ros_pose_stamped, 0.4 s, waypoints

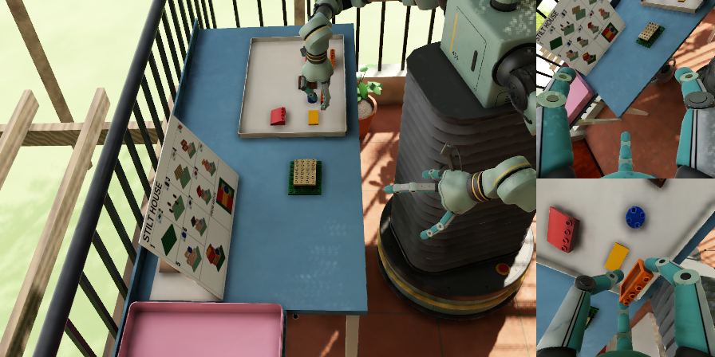R 434 -236 90, 0 0 -100, -95 33 0, 46, tips 0 -12 147, 37 17 148, -37 17 148. L 386 366 279, 57 -51 -64, -68 -73 -2, 142, tips 0 82 147, 71 -41 147, -71 -41 147. Base. Camera 805 1111 1332, -9 -65 -76, -97 23 -9
right_pose: {position: {x: 0.4337, y: -0.2360, z: 0.0896}, orientation: {x: 0.581, y: -0.814, z: -0.002, w: 0.002}}
right_gripper: {position: 0.0461}
right_thumb: {thumb_x: 0.0000, thumb_y: -0.0117, thumb_z: 0.1466}
right_index: {index_x: 0.0374, index_y: 0.0169, index_z: 0.1479}
right_middle: {middle_x: -0.0368, middle_y: 0.0166, middle_z: 0.1481}
left_pose: {position: {x: 0.3863, y: 0.3662, z: 0.2787}, orientation: {x: 0.842, y: -0.335, z: 0.398, w: 0.146}}
left_gripper: {position: 0.1421}
left_thumb: {thumb_x: 0.0000, thumb_y: 0.0820, thumb_z: 0.1466}
left_index: {index_x: 0.0711, index_y: -0.0410, index_z: 0.1465}
left_middle: {middle_x: -0.0711, middle_y: -0.0410, middle_z: 0.1465}
base: {forward: 0.0000, left: 0.0000, turn_left: 0.000}

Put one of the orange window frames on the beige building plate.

right_pose: {position: {x: 0.5005, y: -0.0819, z: 0.0906}, orientation: {x: 0.584, y: -0.811, z: -0.002, w: 0.001}}
right_gripper: {position: 0.0311}
right_index: {index_x: 0.0205, index_y: 0.0151, index_z: 0.1449}
right_middle: {middle_x: -0.0199, middle_y: 0.0140, middle_z: 0.1450}
left_pose: {position: {x: 0.3865, y: 0.3666, z: 0.2784}, orientation: {x: 0.842, y: -0.335, z: 0.398, w: 0.146}}
